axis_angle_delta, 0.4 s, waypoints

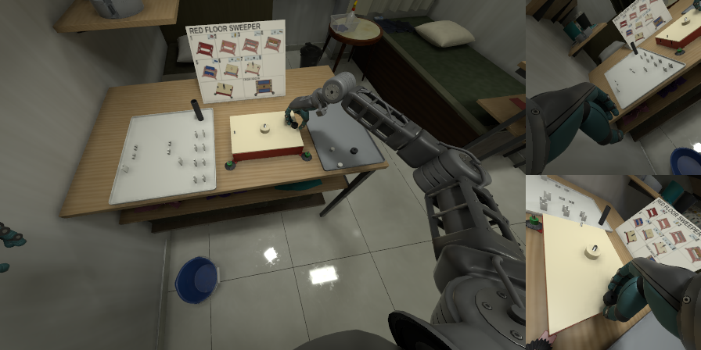R 640 -369 919, -1 0 -100, 89 46 0, 33, tips 15 22 124, 24 71 125, 7 71 125, -10 40 66. L 449 407 1080, 1 1 -100, -95 30 -1, 28, tips 15 -25 125, 24 -69 126, 7 -69 126, -10 -40 66. Base. Head -25 61. Camera 219 -27 1446, 43 -20 -88, -42 -91 0

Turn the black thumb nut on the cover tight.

right position: 0.0 0.0 0.0; rotation: 0.00 0.00 1.00 44.0; gripper: 2.3; thumb: 0.0 0.6 0.0; index: 0.0 -0.6 0.0; middle: 0.0 -0.5 0.0; ring: 0.0 0.0 0.0
left position: 0.0 0.0 0.0; gripper: 2.9; thumb: 0.0 0.1 0.0; middle: 0.0 0.0 0.0; ring: 0.0 0.0 0.0
base: 0.0 0.0 0.0
head: 0.1 0.0
